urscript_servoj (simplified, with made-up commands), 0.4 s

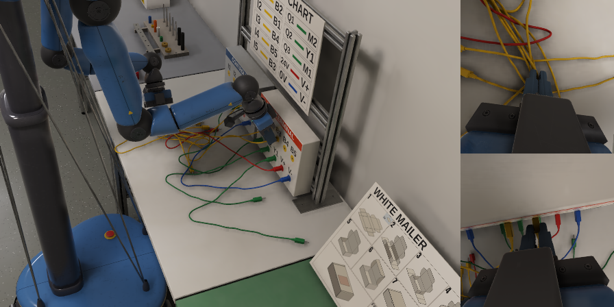R joints 4 5 103 2 -83 -4, 556 -242 156, 43 0 -90, 0 -100 0, 11. L joints 1 -18 97 37 -83 -98, 309 87 23, -2 -59 -81, -100 3 0, 5. Torso joints 789. Base. Camera -98 -1372 1182, 32 69 -65, 92 -38 5
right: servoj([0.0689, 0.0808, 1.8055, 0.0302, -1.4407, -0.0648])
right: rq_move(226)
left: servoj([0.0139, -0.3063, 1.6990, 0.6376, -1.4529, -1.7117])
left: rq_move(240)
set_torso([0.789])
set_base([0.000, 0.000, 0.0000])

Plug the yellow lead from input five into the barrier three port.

right: servoj([0.0672, 0.0801, 1.8076, 0.0295, -1.4429, -0.0630])
right: rq_move(185)
left: servoj([0.0147, -0.3064, 1.6995, 0.6358, -1.4549, -1.7117])
left: rq_move(254)
set_base([0.000, 0.000, 0.0001])
